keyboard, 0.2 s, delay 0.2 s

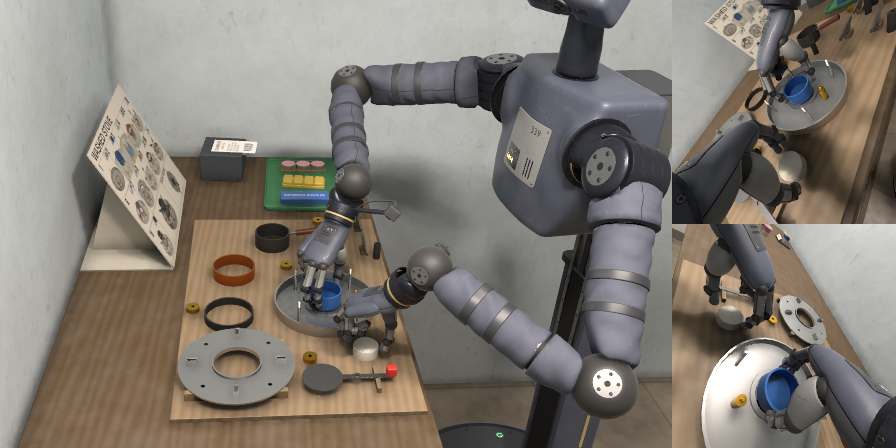R 23 827 1219, 0 100 0, -56 0 -83, 57, tips 15 8 124, 24 80 125, 7 81 125, -10 42 56, -22 42 51. L 101 831 1080, 0 100 0, 88 0 -48, 51, tips 15 -13 125, 24 -80 125, 6 -80 125, -10 -40 66, -21 -39 60. Base. Camera 1732, 3 48 87, 100 -5 0

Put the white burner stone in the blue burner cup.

R> f4 x15 middle 0 1 -1 L> x14 thumb 0 -2 0 index 0 3 0 middle 0 3 0
